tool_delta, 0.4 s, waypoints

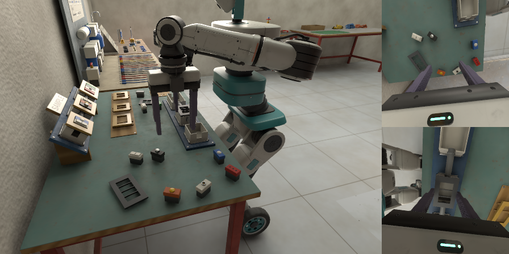R -29 433 959, 0 100 0, -96 0 -28, 71. L -45 320 575, 0 100 0, 96 0 28, 88. Base. Camera 508, 0 49 87, 100 1 0

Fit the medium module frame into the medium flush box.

R500500520500500500490 L500500500 B500500500
